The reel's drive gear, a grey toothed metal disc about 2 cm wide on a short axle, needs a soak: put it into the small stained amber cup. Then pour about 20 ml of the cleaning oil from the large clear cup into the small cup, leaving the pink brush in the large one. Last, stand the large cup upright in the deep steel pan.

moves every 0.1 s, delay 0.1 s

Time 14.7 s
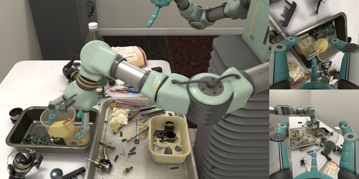C536 R511576497457507410419541542142t500418647i571541647m429541647e581619577 L447625389459591497409459490105t500561647i552470647m448470648e535581359

L500471502498505500500t500510499
L499477504497507500500i503498499m497498499
L497485506496510501500
L496491508495513501500
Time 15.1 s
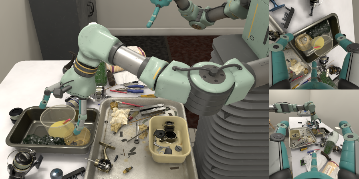C536 R511576497457507410419541542142t500418647i571541647m429541647e581619577 L447617390459591498409459496125t500571646i561465647m439465647e534576360

L495495509494516502500
L495496510493517501500
L494496509492517502500
L494496509492517502500
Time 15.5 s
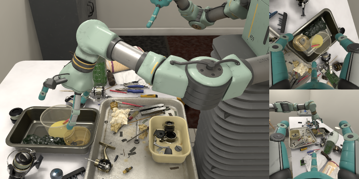C536 R511576497457507410419541542142t500418647i571541647m429541647e581619577 L444615394457590499411458519126t500571646i561465647m439465647e532573363

L495497509492517502500
L495496510492517501500
L495496509492517501500
L495496509492517502500
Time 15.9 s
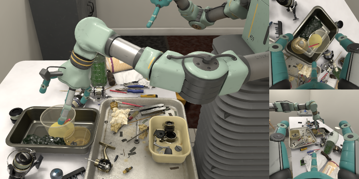C536 R511576497457507410419541542142t500418647i571541647m429541647e581619577 L442615397455589499418459541126t500571646i561465647m439465647e531572366

L495496509492517502500
L495497510492517502500
L494497509492517502500
L495499509492517502500
